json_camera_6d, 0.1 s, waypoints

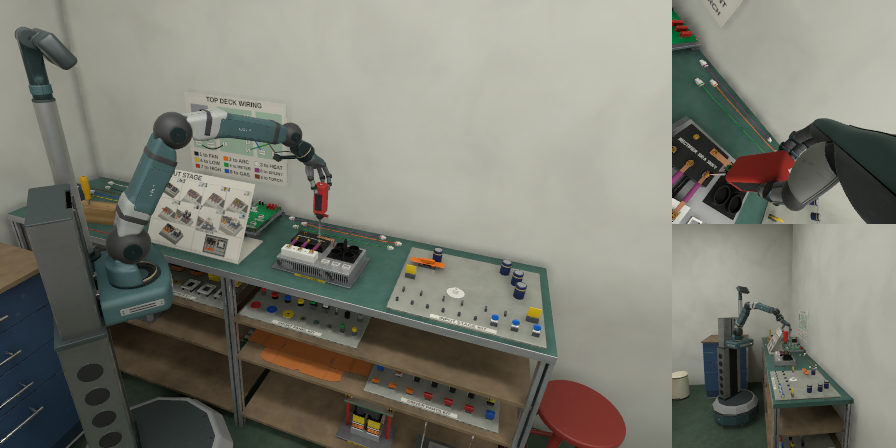R -50 -123 1496, 24 94 25, 51 -34 79, 37, tips 21 18 124, 25 69 126, 6 72 125. Base. Camera 867, 4 -89 -45
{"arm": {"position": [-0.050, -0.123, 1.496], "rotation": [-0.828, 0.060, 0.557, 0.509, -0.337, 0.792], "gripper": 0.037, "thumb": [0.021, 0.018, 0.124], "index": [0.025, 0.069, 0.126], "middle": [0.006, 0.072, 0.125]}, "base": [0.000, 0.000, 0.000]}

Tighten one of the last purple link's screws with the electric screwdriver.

{"arm": {"position": [-0.050, -0.124, 1.495], "rotation": [-0.827, 0.061, 0.559, 0.510, -0.340, 0.790], "gripper": 0.022, "thumb": [0.022, 0.058, 0.110], "index": [0.021, 0.048, 0.119], "middle": [0.005, 0.053, 0.117]}, "base": [0.000, 0.000, 0.000]}
